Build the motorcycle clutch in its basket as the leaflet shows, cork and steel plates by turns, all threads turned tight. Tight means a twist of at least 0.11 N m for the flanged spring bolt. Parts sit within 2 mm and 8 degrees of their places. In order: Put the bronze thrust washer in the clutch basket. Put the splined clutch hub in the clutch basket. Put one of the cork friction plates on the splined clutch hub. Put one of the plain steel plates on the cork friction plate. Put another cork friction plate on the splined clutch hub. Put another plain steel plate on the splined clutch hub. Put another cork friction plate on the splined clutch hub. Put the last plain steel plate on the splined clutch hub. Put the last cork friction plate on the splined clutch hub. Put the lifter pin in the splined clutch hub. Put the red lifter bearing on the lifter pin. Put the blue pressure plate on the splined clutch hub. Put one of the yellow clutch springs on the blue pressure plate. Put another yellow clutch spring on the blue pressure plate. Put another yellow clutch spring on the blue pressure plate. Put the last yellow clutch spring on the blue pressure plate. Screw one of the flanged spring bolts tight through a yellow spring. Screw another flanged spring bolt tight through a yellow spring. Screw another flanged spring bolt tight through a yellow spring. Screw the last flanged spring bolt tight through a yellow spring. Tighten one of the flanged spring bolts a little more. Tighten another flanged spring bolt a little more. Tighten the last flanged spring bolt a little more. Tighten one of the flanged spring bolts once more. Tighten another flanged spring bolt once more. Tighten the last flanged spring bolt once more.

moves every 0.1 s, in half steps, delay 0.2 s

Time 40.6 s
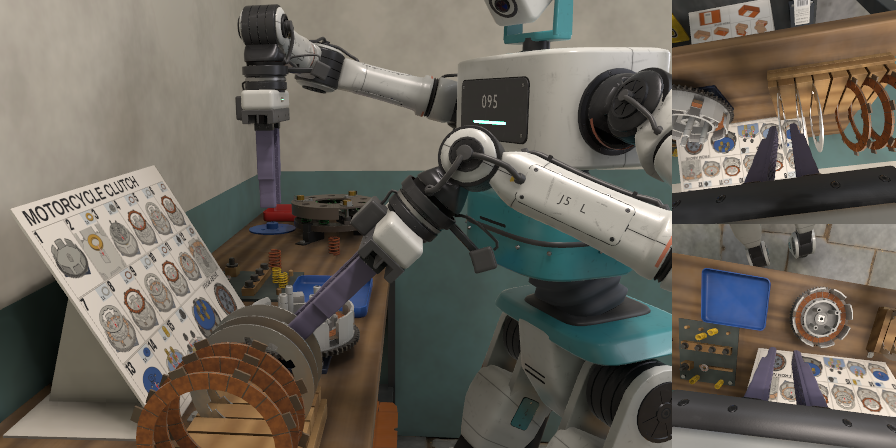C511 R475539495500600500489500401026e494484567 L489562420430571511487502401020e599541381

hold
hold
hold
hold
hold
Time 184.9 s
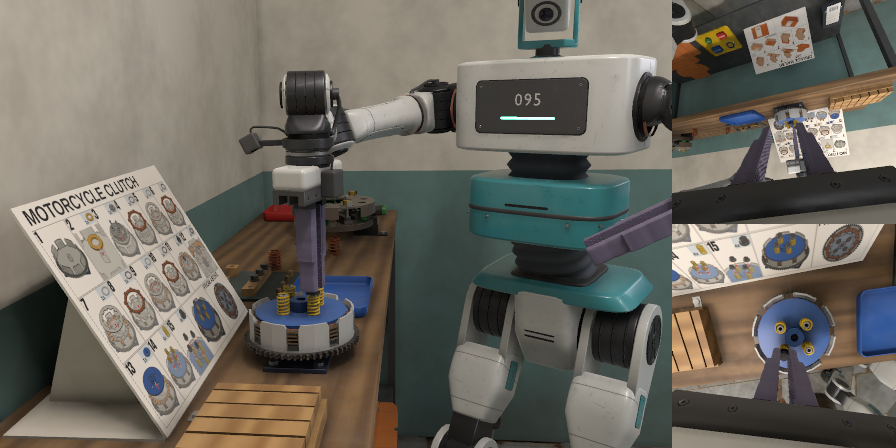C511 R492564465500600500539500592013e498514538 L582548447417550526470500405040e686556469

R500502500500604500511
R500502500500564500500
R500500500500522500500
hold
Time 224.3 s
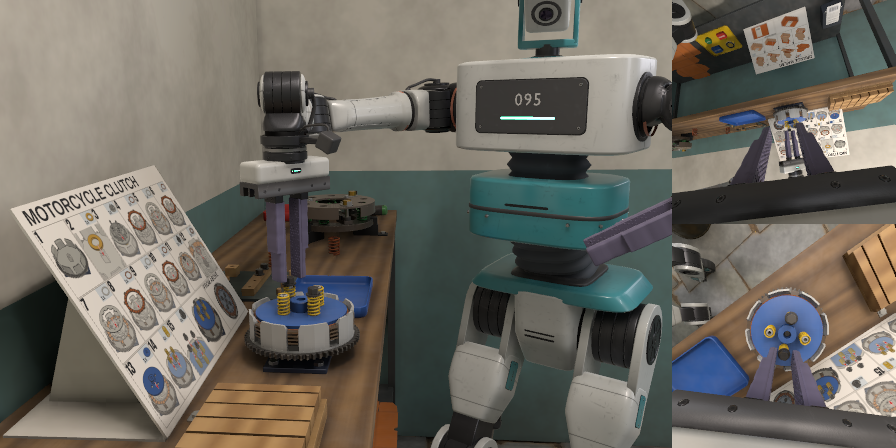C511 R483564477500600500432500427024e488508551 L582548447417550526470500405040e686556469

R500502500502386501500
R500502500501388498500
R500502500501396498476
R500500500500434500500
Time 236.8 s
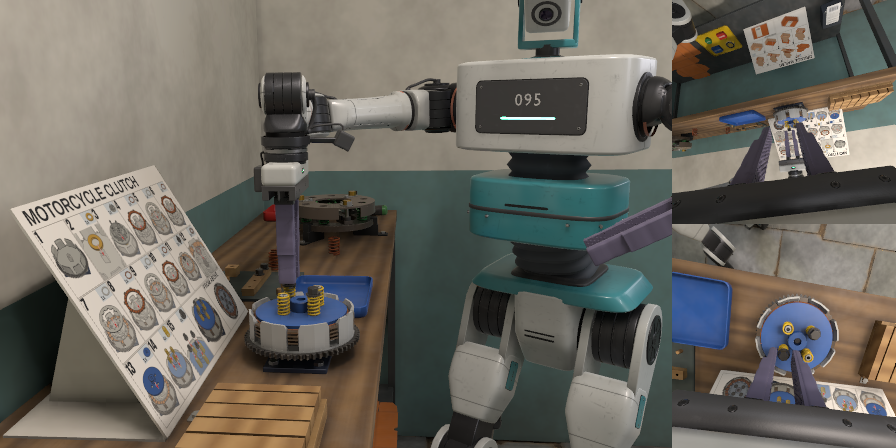C511 R483564477499600500501500400024e488507551 L582548447417550526470500405040e686556469

R498502499502434501500
R500500500
hold
R500500500500500500500
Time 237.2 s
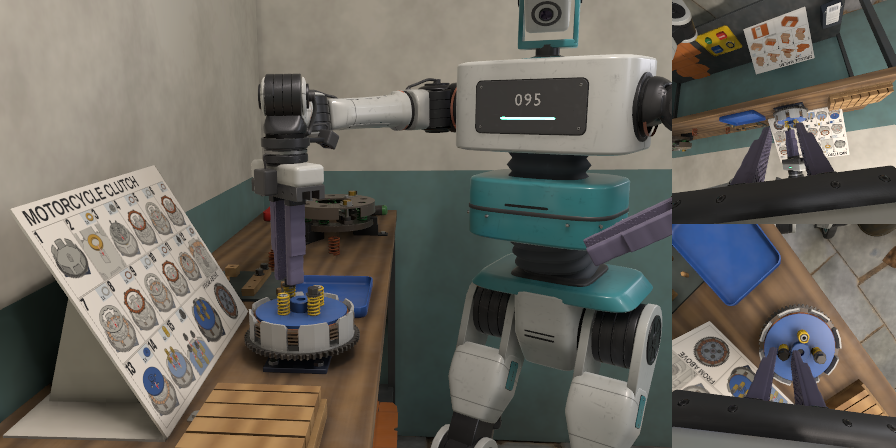C511 R483565477499600500559501419024e488507551 L582548447417550526470500405040e686556469

hold
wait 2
R500500500500548500500
R500500500498598499500
R500500500498612499500
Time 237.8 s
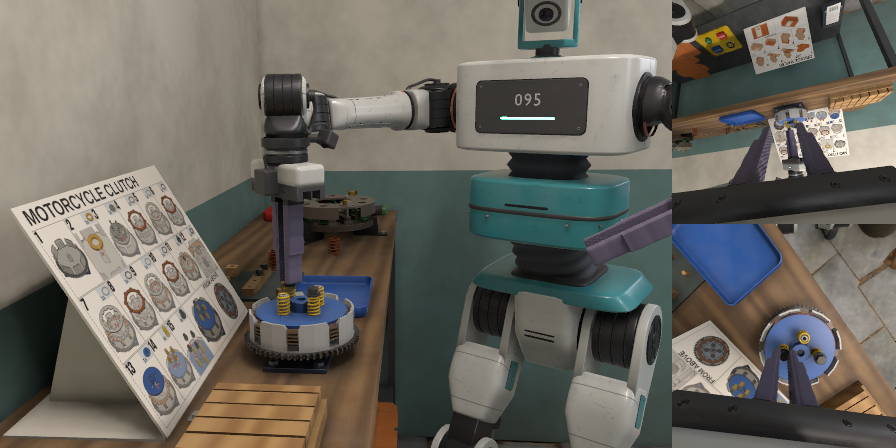C511 R483564477499600500559501419013e488507551 L582548447417550526470500405040e686556469

R500500500500612500500
R500500500500614500500
R500500500500614500500e502512501
R500500500499612502500
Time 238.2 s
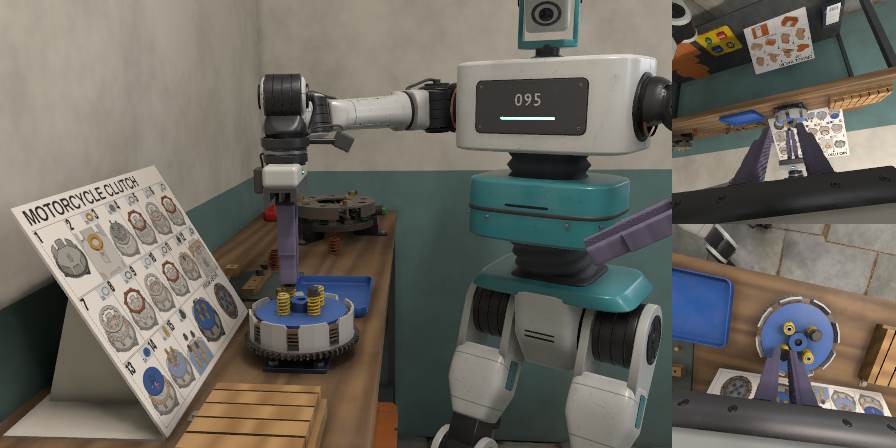C511 R483565477500600500483500401013e488507551 L582548447417550526470500405040e686556469

R500500500499612502500
R500500500500614500500
R500500500498614499500
R500500500497614501500
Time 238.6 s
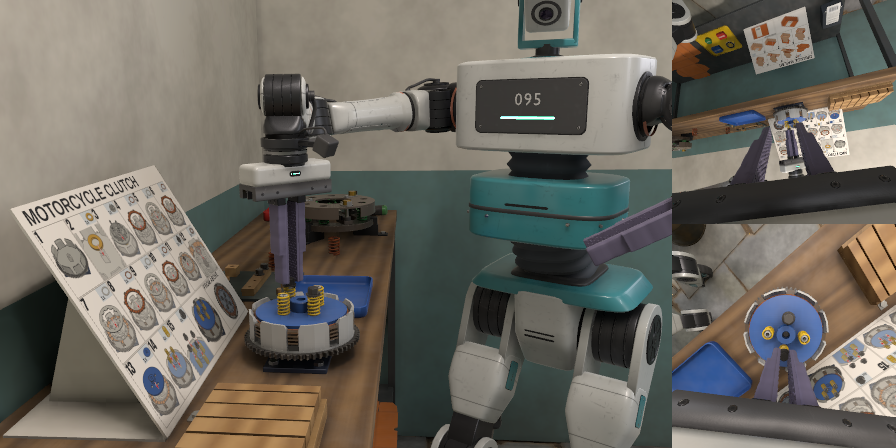C511 R483565477500600501414500449013e488509550 L582548447417550526470500405040e686556469

R500500500499614502500
R500500500500612500500
R500500500500612500500
R500500500500614500500
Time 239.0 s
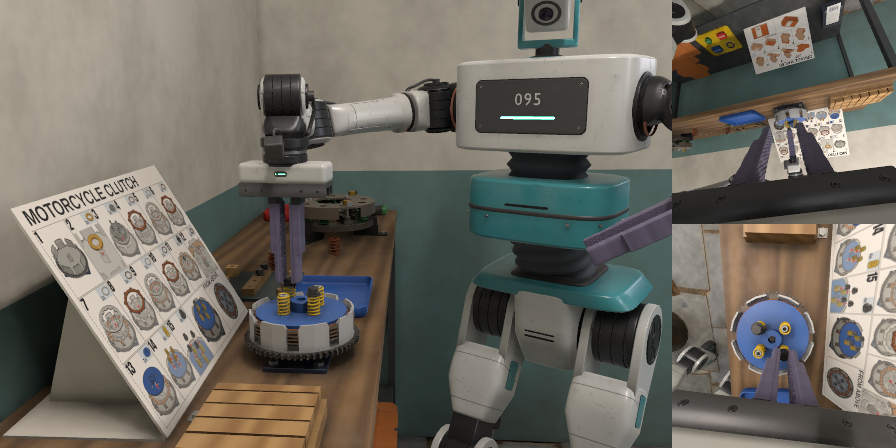C511 R483565477500600500406500534013e488510550 L582548447417550526470500405040e686556469

R500500500500614500500
R500500500500614500500
R500500500499612502500
R500500500499612502500
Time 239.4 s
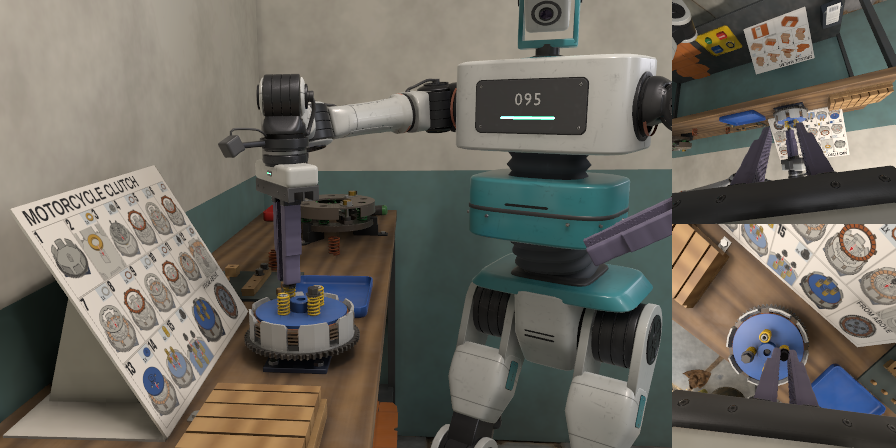C511 R483565477500600500465500594013e488511550 L582548447417550526470500405040e686556469

R500500500500614500500
R500500500500614500500
R500500500500614500500e504516500
R500500500498614499500
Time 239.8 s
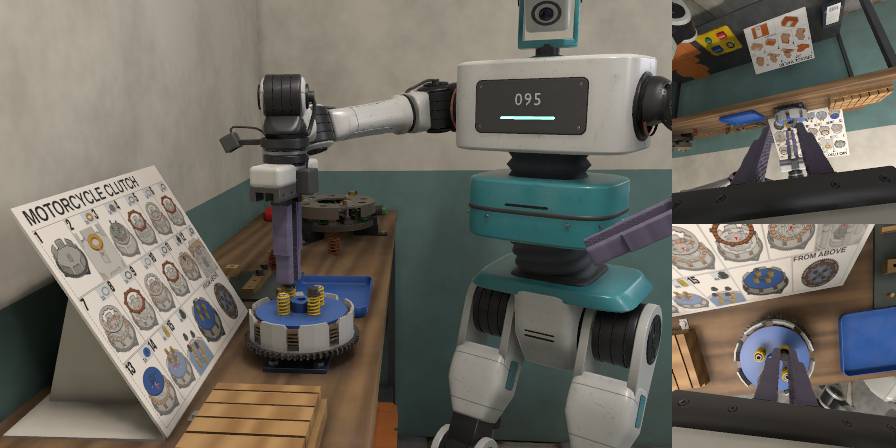C511 R483565477500600500549500587013e489513550 L582548447417550526470500405040e686556469

R500500500500606500500
R500500500500566500500
R501500498500524500500
hold
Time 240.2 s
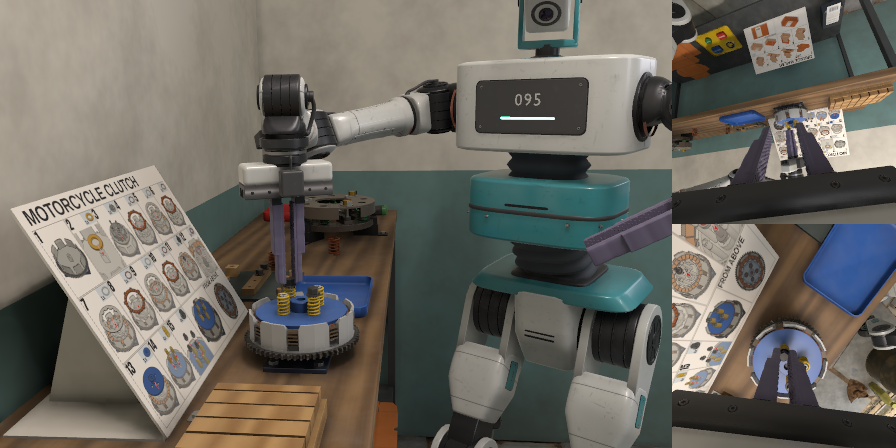C511 R483565477500600500598500522013e489516549 L582548447417550526470500405040e686556469

hold
R500500500500502500511
hold
hold
hold
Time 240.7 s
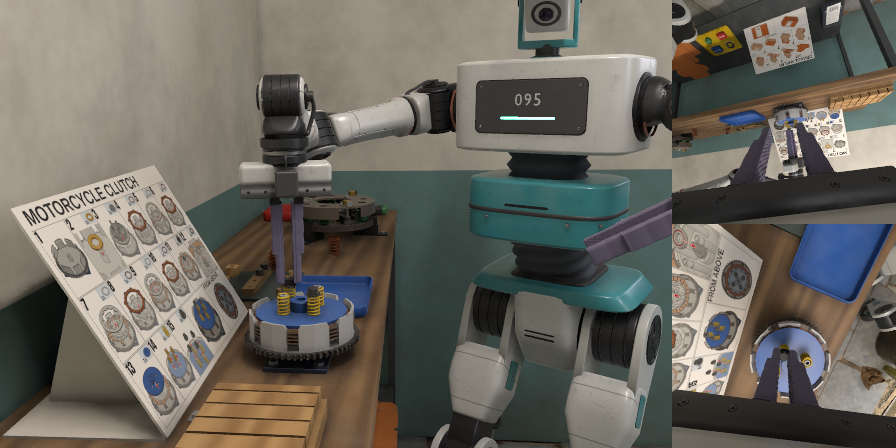C511 R483565477500600500599500511013e490516549 L582548447417550526470500405040e686556469

hold
hold
R499494502500498500500
R500482504500494500500
R495472517500476500503
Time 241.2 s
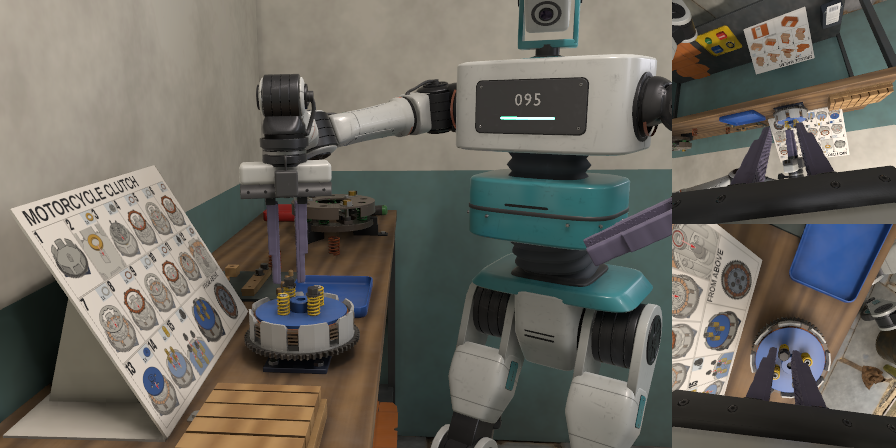C511 R483565477500600500599500511024e490516549 L582548447417550526470500405040e686556469

R489472537500450500500e477480534
R484478554500430500500e466466555
R484486565500420500500e463460574
R482494575500416500500e466472581
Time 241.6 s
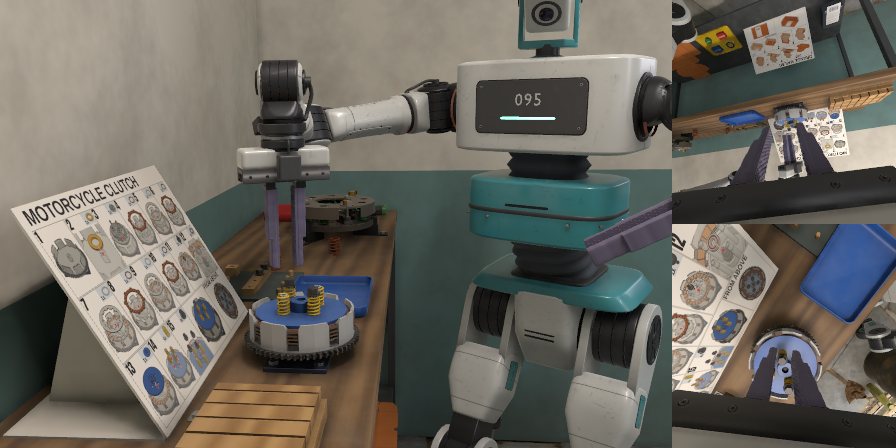C511 R481559482499600500593500538024e487513553 L582548447417550526470500405040e686556469

R478498584501416498500e472488588
R475502591501418498500
R476506596503424499500
R477508592503428499500
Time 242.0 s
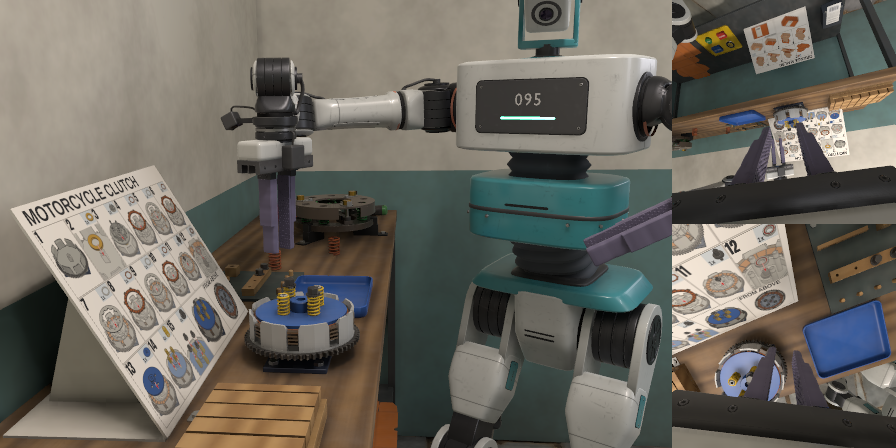C511 R477558500499600499552501586027e480507571 L582548447417550526470500405040e686556469

R480506580501430498500
R480506574500432500500
R480508576502436501500
R478510584503432499500
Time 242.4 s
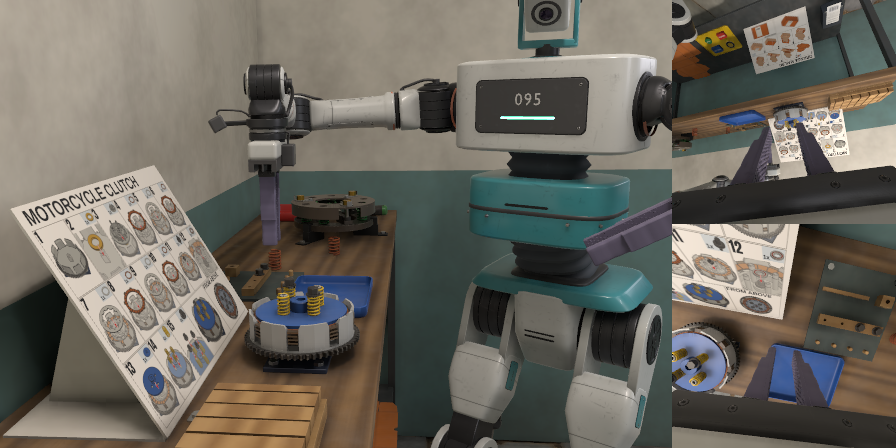C511 R472559519500600499499501600027e477508591 L582548447417550526470500405040e686556469

R476514596503424499500
R473516597500418500500
R476518590500416500500
R479520578502414501500
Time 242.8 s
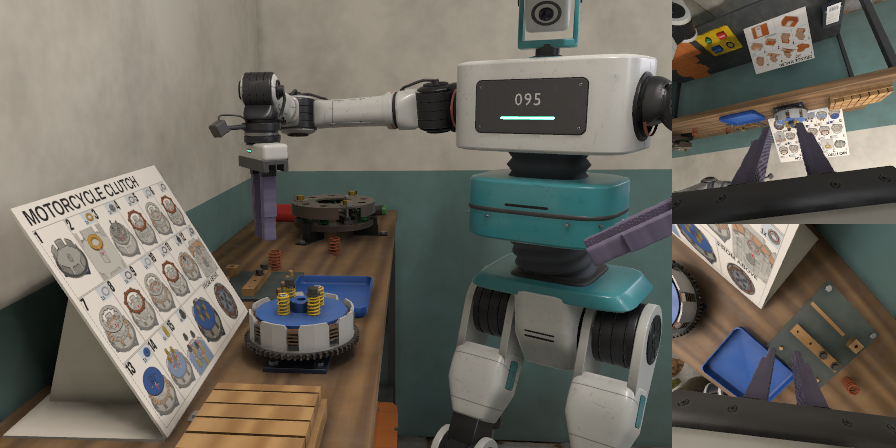C511 R467562539499600500446500584027e480508609 L582548447417550526470500405040e686556469

R483524569503414499500
R485530557503424499500
R489536543500440500500
R493536527500462500500
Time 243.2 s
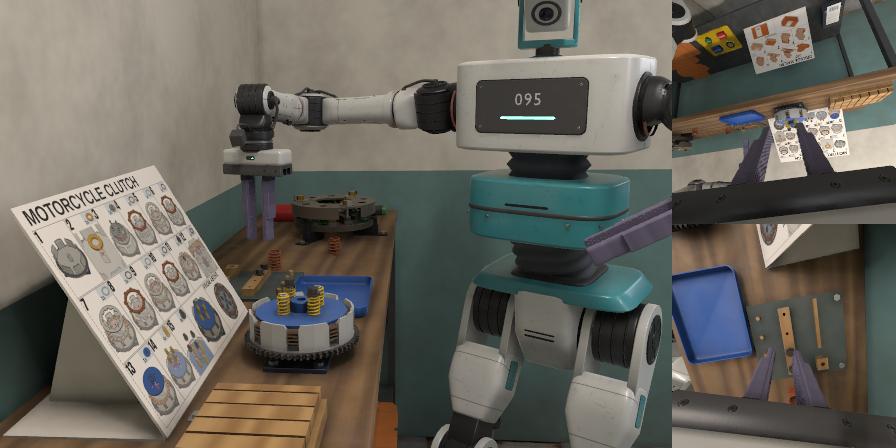C511 R463566555500600500409500541027e486506626 L582548447417550526470500405040e686556469

R497530512500484500500
R499520502
R500510500
hold
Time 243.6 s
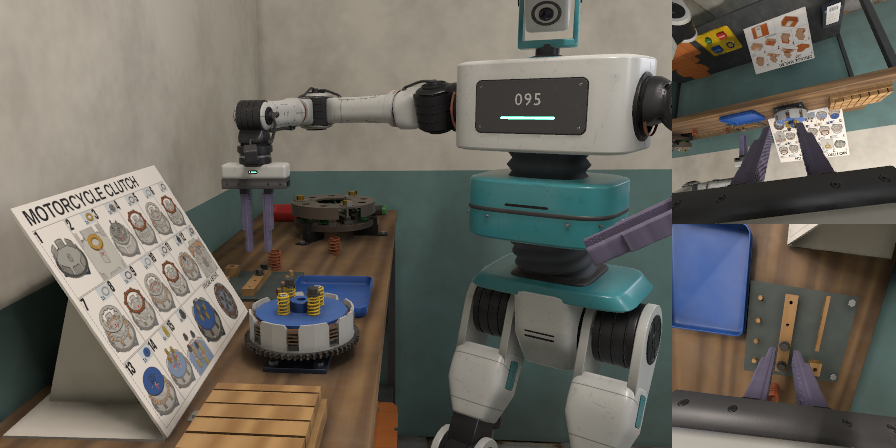C511 R461574561500600500401500512027e490506631 L582548447417550526470500405040e686556469

hold
hold
R501510498
R499522497
R498534499
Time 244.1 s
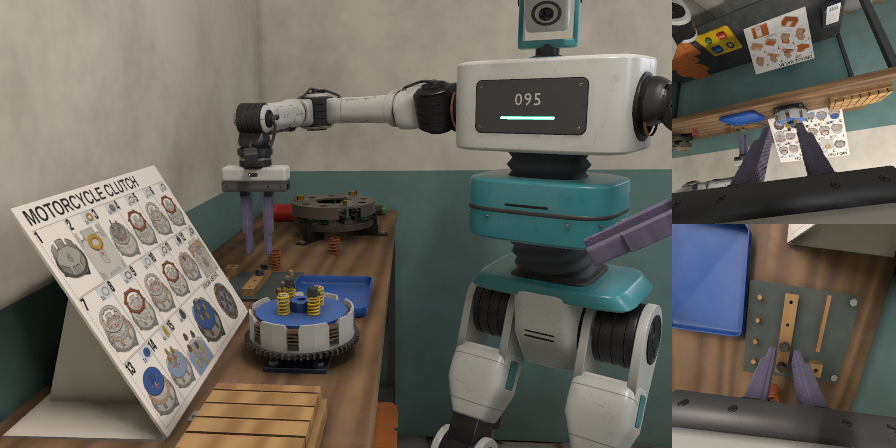C511 R461575561500600500401500512027e490506631 L582548447417550526470500405040e686556469

R499540502
R499532502
R500520500
hold
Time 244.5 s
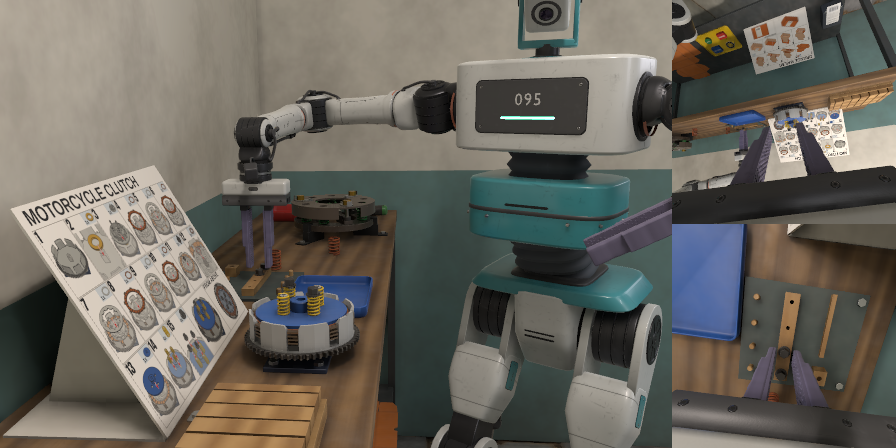C511 R461583561500600500401500512027e489507630 L582548447417550526470500405040e686556469

hold
hold
R498500499500498500473
hold
R500500500
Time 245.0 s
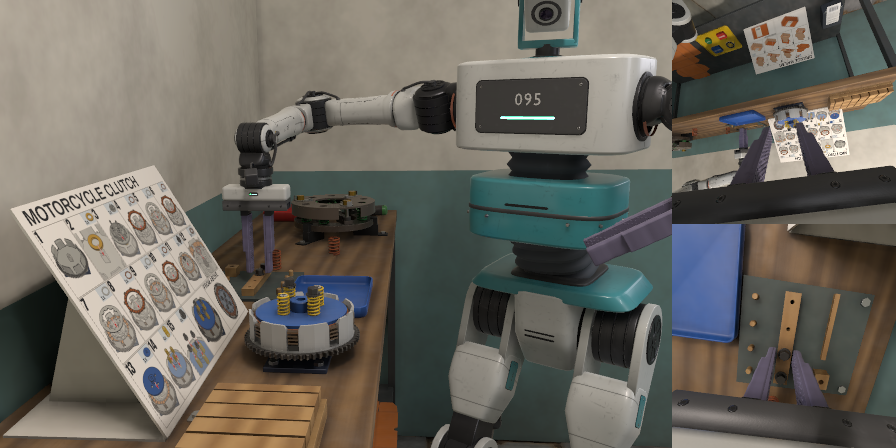C511 R461584561500600500401500512027e489507630 L582548447417550526470500405040e686556469

hold
hold
hold
hold
hold
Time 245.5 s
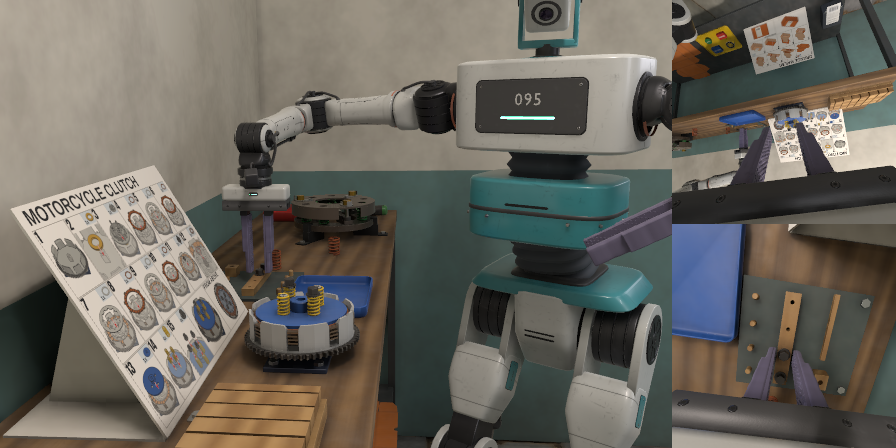C511 R461584561500600500401500511023e489507630 L582548447417550526470500405040e686556469

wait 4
R500484500
R502468496500498500500
R504456480500484500500
R510452461501464498500
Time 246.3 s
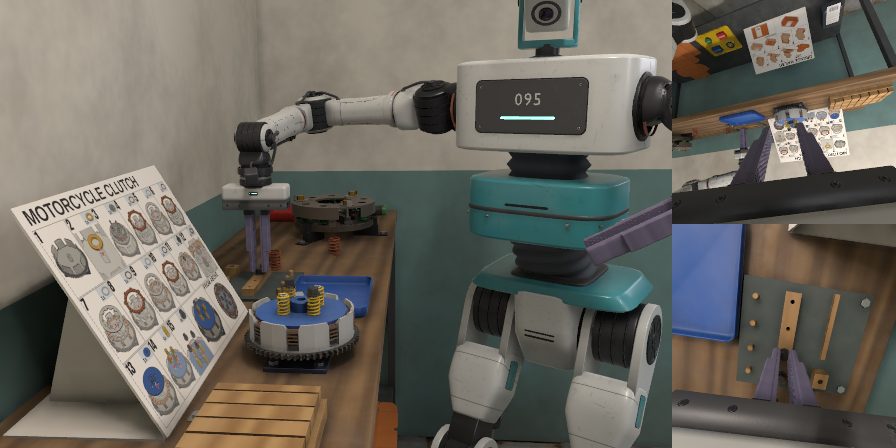C511 R461583561500600500401500511013e489507630 L582548447417550526470500405040e686556469

R514450434501440498500
R519454413502422501500
R522458399502420501500e464508409
R524462393500428500500e469500403
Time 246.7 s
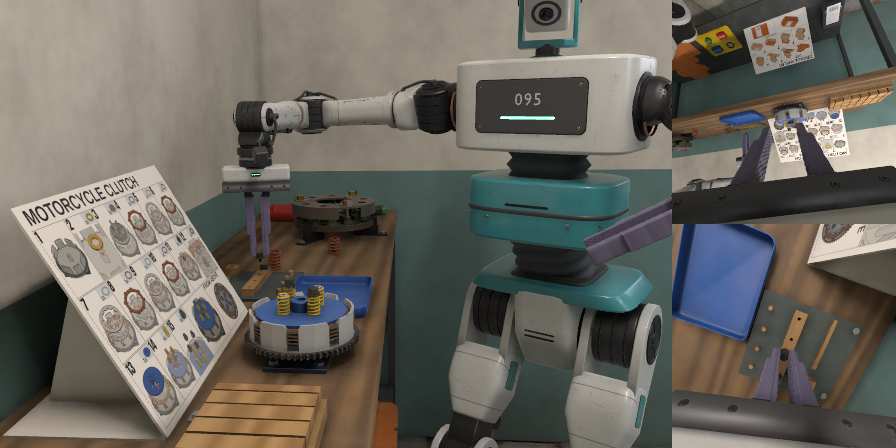C511 R463573552500600500401500484013e486508624 L582548447417550526470500405040e686556469

R524464393498436499500
R524468395500442500500
R521474403499444502500
R519478411497442501500
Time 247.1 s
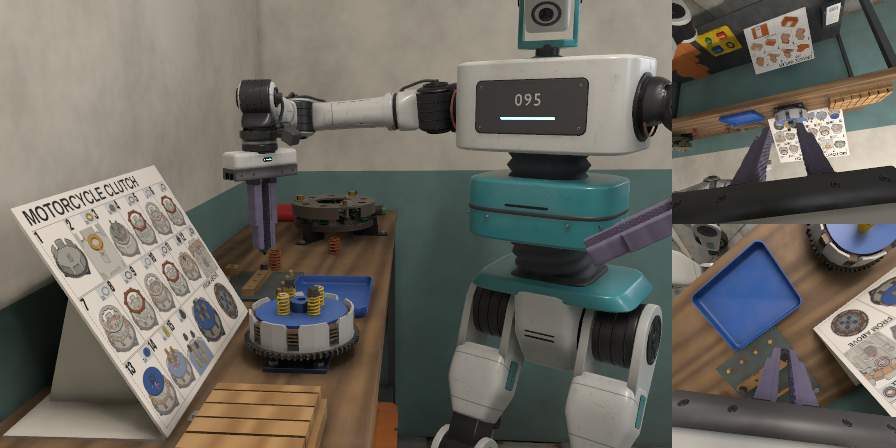C511 R468564529500600501426501433013e479509602 L582548447417550526470500405040e686556469

R521478413498444499500
R521476407500446500500
R522476399500444500500
R523476393497438501500
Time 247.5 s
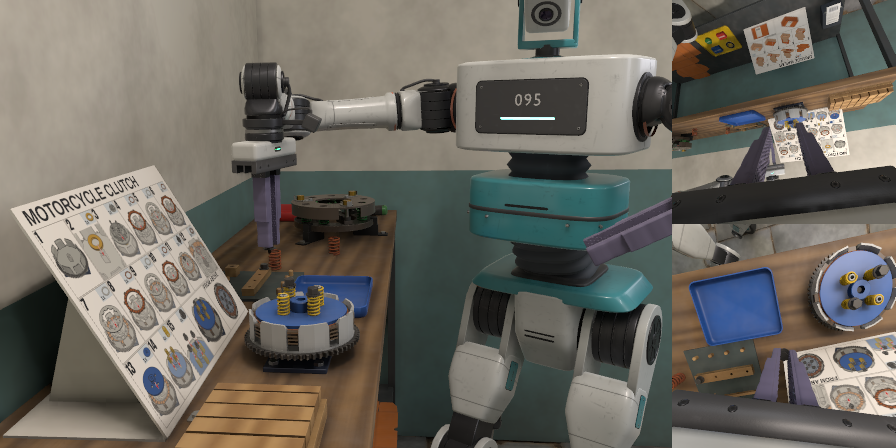C511 R473558508500600500461500408013e478508581 L582548447417550526470500405040e686556469

R523480391497430501500
R523484393499424502500
R520494404499424502500
R517504423497430501500
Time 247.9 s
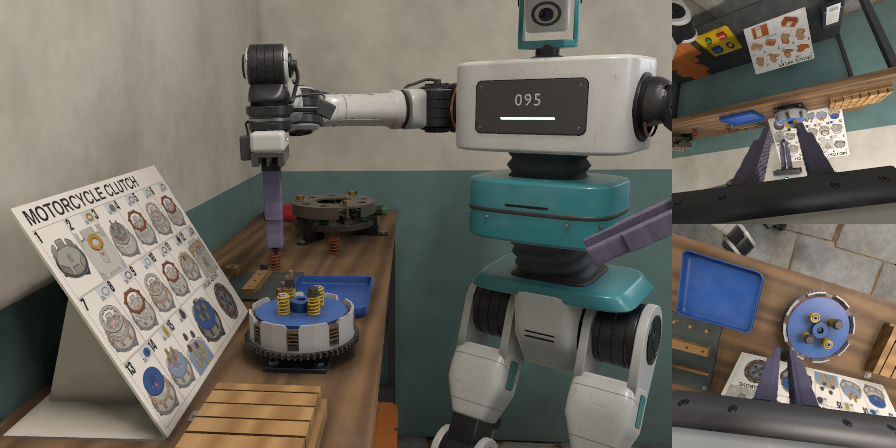C511 R478553485501600501509501400013e484503557 L582548447417550526470500405040e686556469

R509520447497450501500
R504534469497470501500
R501536487498486499500
R499528497500496500500
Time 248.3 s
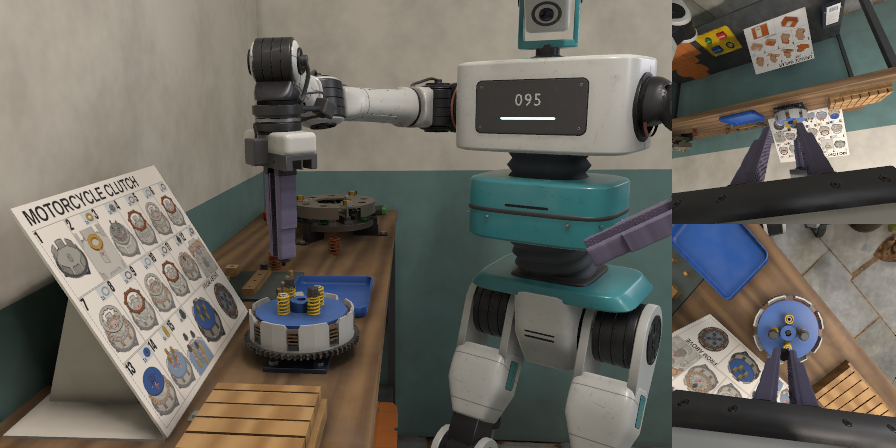C511 R482554468500600501556501417013e495500540 L582548447417550526470500405040e686556469

R498514499
hold
hold
R499510502
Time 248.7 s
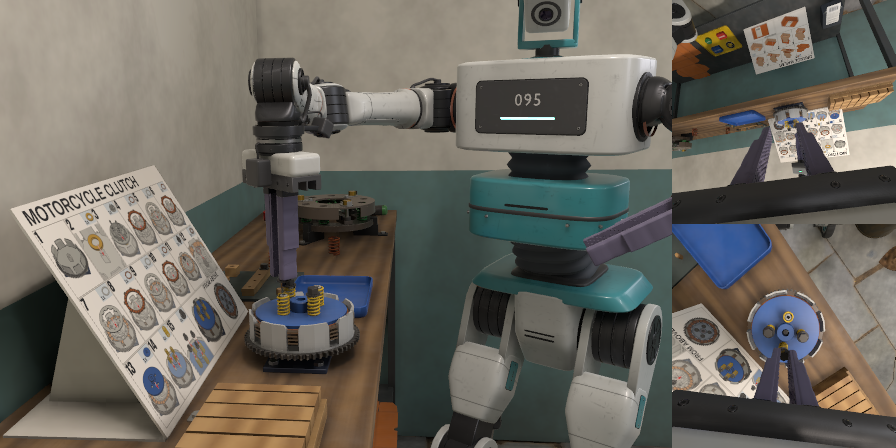C511 R482560466500600500561500421013e496503539 L582548447417550526470500405040e686556469

R499518502
R499520502
R500516500498500499500
hold
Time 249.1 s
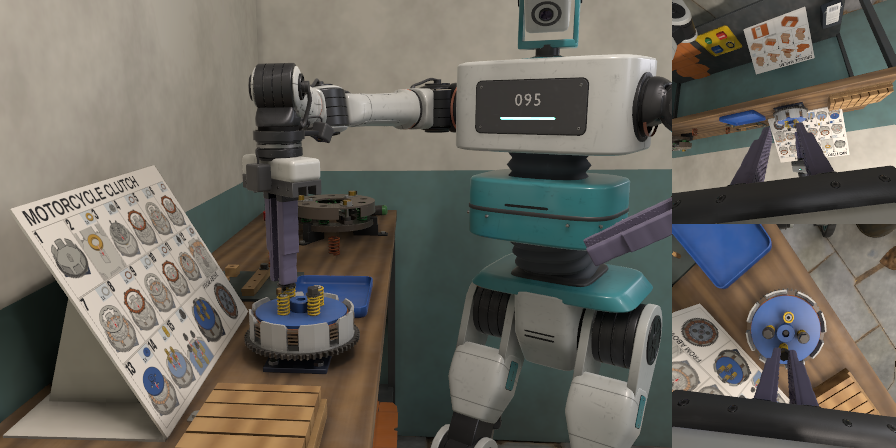C511 R482562466500600501561501421013e496504539 L582548447417550526470500405040e686556469

hold
hold
R502502501500546500500
R502502501500592500500
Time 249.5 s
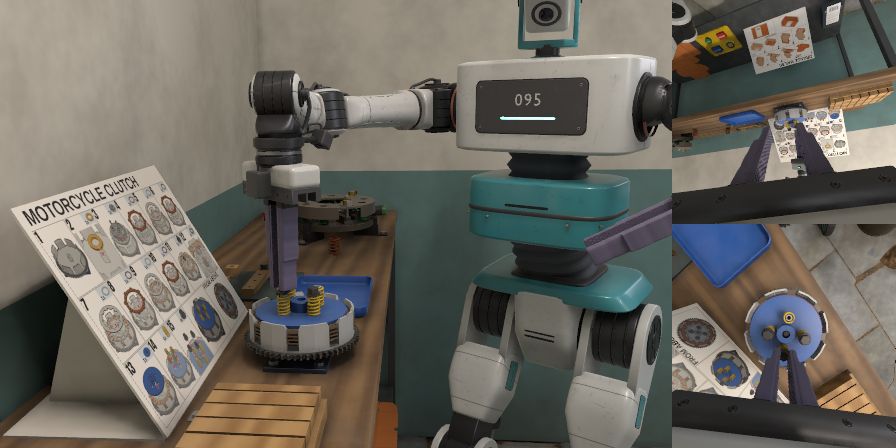C511 R482564466500600500561500421013e495505540 L582548447417550526470500405040e686556469

R502502501501606498500
R502502501501606498500
R502502501500608500500
R502502501500608500500
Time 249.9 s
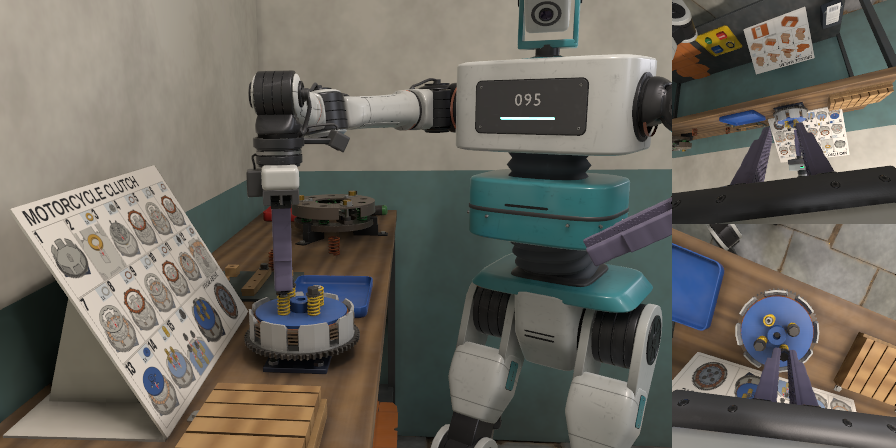C511 R482564466500600500500500400013e495506540 L582548447417550526470500405040e686556469

R502502501500608500500
R502502501500608500500
R502502501498608499500
R502502501498608499500
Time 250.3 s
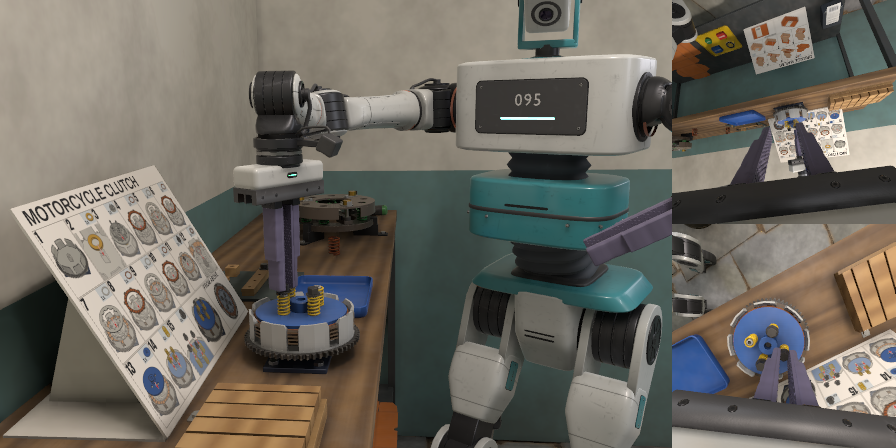C511 R482564466500600500426500433013e496506539 L582548447417550526470500405040e686556469

R502502501501606498500
R502502501501606498500
R502502501500608500500
R502502501500608500500
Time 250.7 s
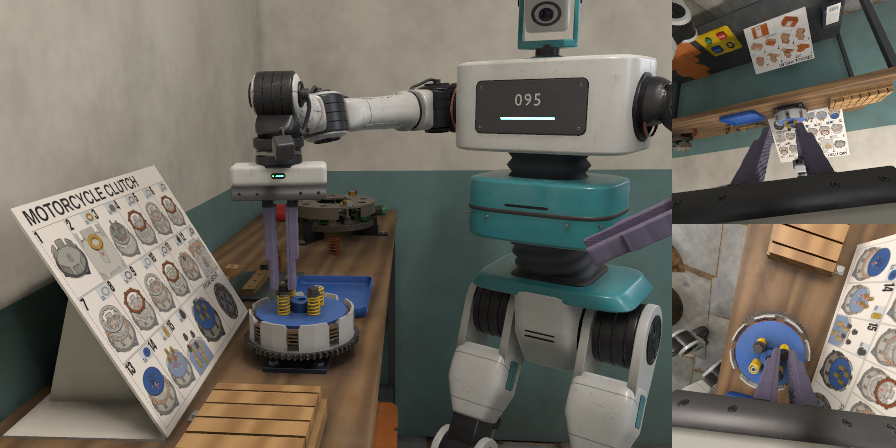C511 R482564466500600500400500508013e496507539 L582548447417550526470500405040e686556469

R502502501500608500500
R502502501500608500500e503514499
R502502501500608500500
R502502501501608498500
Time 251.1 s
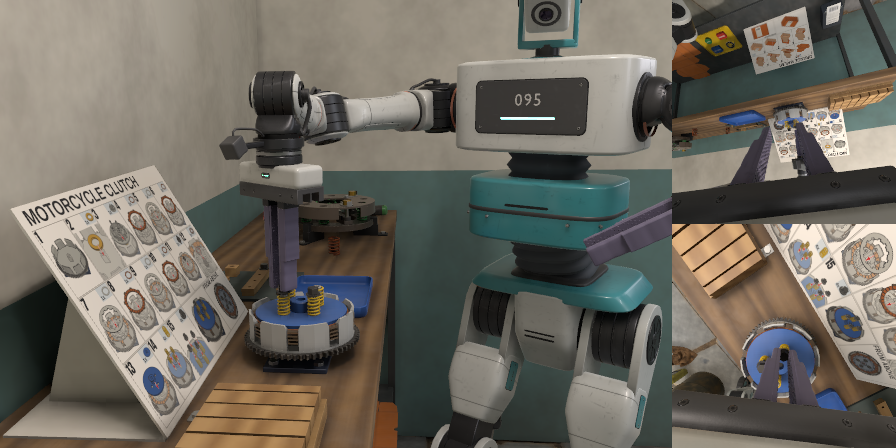C511 R482564466500600500439500579013e496507539 L582548447417550526470500405040e686556469

R502502501501608498500
R502502501500606500500
R502502501500606500500
R502504501500608500500
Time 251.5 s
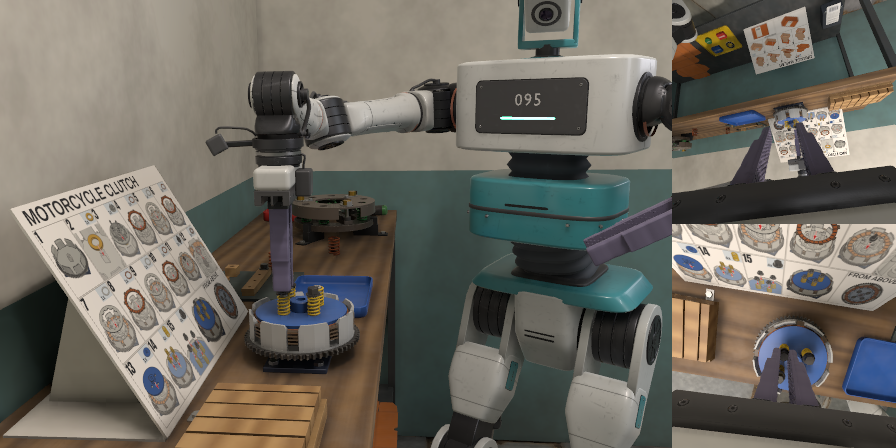C511 R482564466500600500518500598013e496509539 L582548447417550526470500405040e686556469

R502504501500608500500
R502504501500608500500
R502504501500608500500
R502504501501600498511e506514496
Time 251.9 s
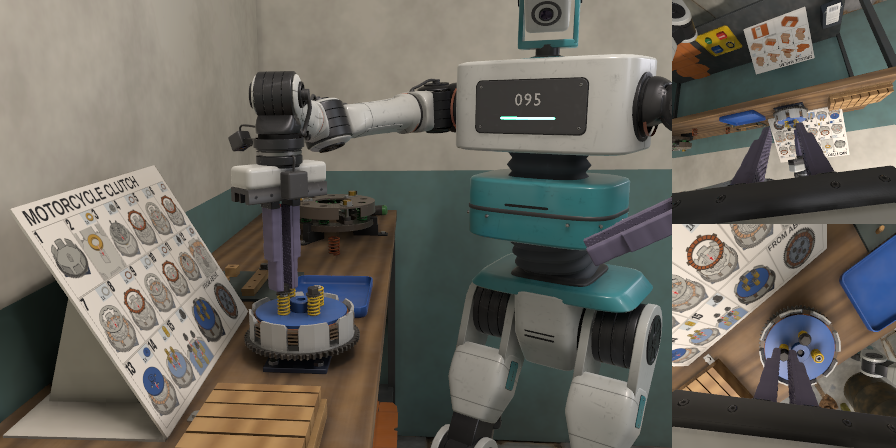C511 R482564466500600500578500562013e496510539 L582548447417550526470500405040e686556469

R502504501501562498500
hold
R500504500500502500500
hold
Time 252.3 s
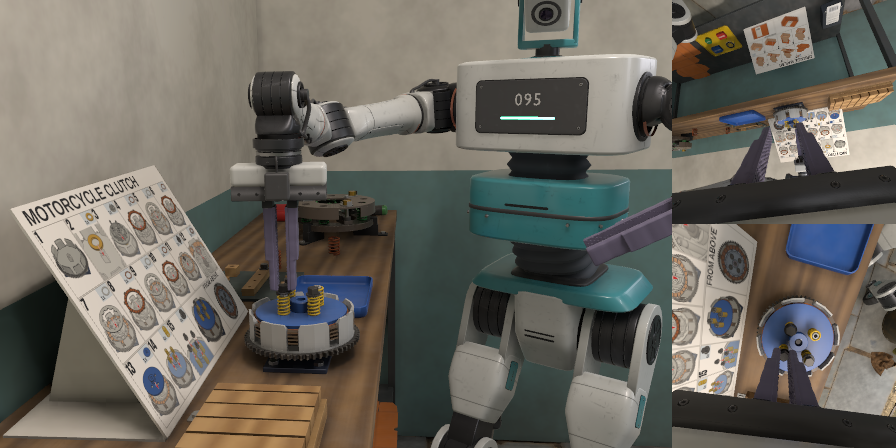C511 R482564466500600500600500499013e497512538 L582548447417550526470500405040e686556469

R500500500
R500498500
hold
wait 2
R500496500500452500500
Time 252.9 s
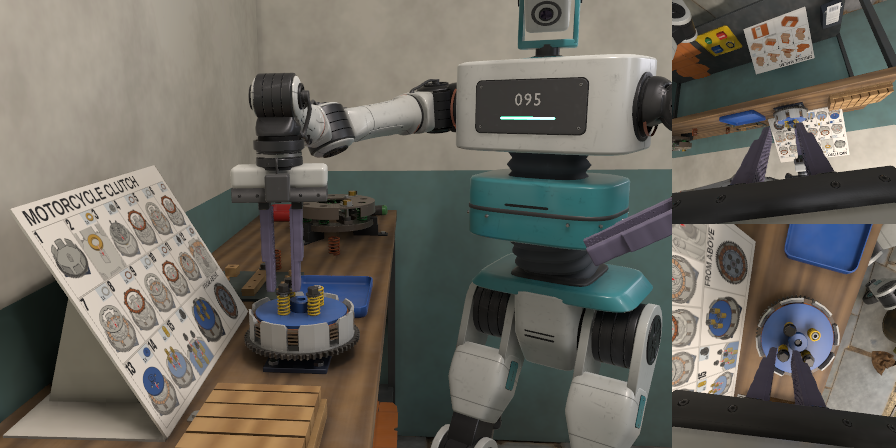C511 R482565466500600500600500498024e497512538 L582548447417550526470500405040e686556469

R500494500500404500500
R500496500500388500500
R500500500500386500500
R498500499500386500500
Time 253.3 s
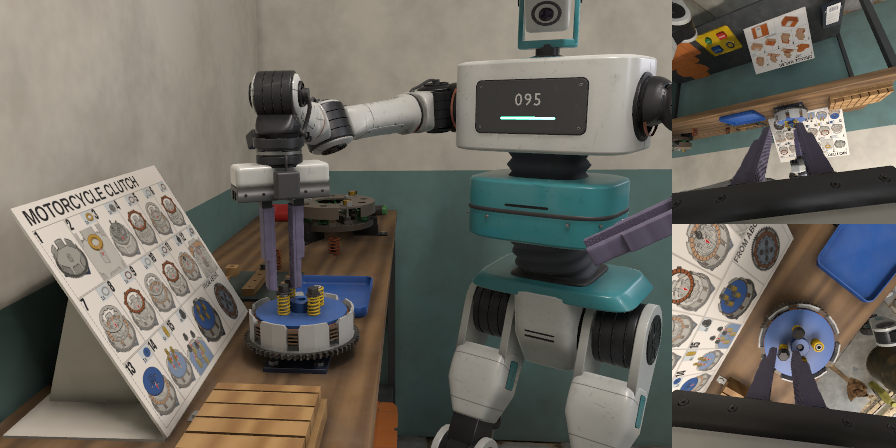C511 R482564466500600500590500544024e497511538 L582548447417550526470500405040e686556469

R500500500500386500500
R500500500500386500500
R500500500500388500500
R500500500500388500500
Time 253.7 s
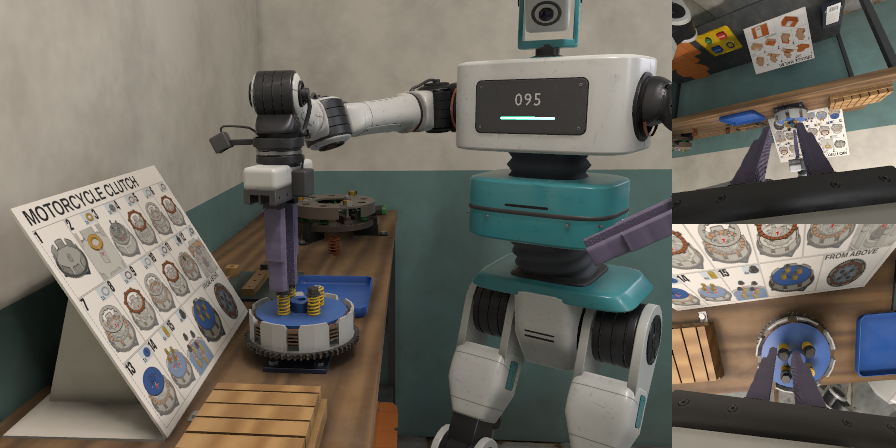C511 R482564466500600500524500597024e496510539 L582548447417550526470500405040e686556469

R500498500500386500500
R500498500500386500500
R500500500500388500500e499502502
R500500500500388500500
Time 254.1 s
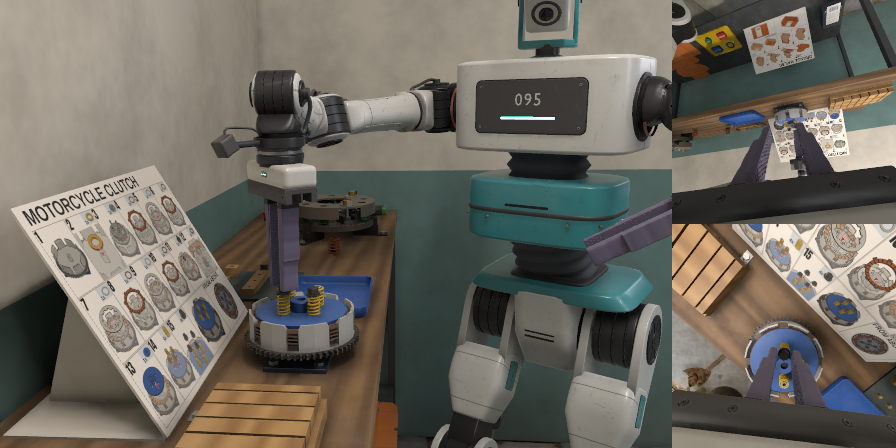C511 R482564466500600500441500581024e496508539 L582548447417550526470500405040e686556469

R500500500501386498500
R500498500500386500500
R500500500500386500500
R498500499500386500500
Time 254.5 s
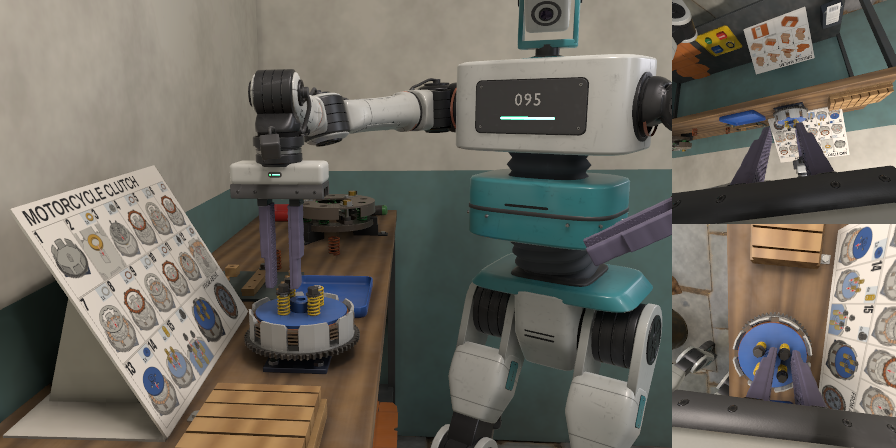C511 R482563466500600500400500507024e496508539 L582548447417550526470500405040e686556469

R501500498500388500500
R500500500500388500500
R499500502500386500500
R500500500500386500500
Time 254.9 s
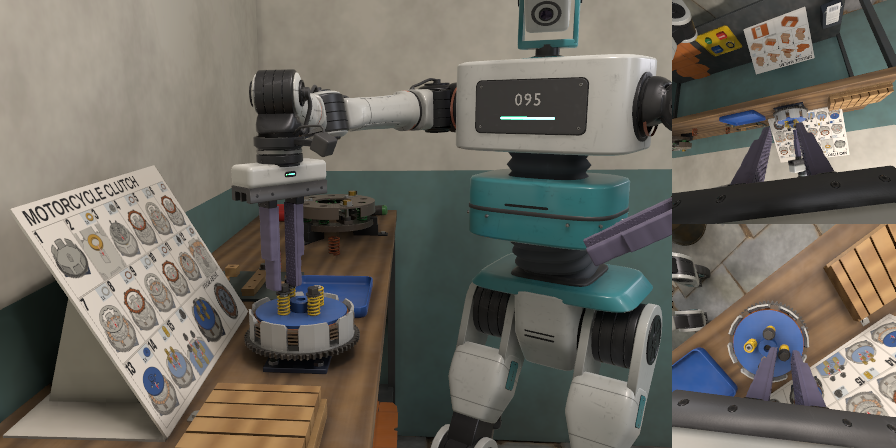C511 R482563466500600500430500428024e496506539 L582548447417550526470500405040e686556469

R501500498500386500500
R500502500500388500500
R500502500502396501476
R500502500502434501500
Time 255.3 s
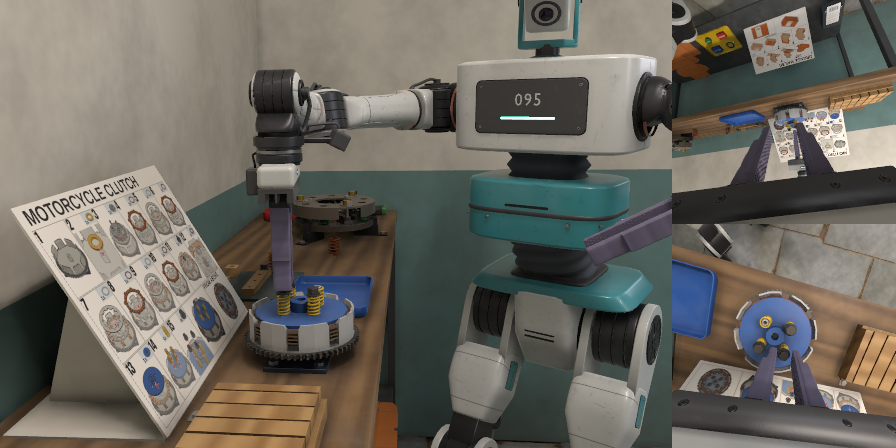C511 R482563466500600499511499401024e495505540 L582548447417550526470500405040e686556469

hold
hold
hold
hold
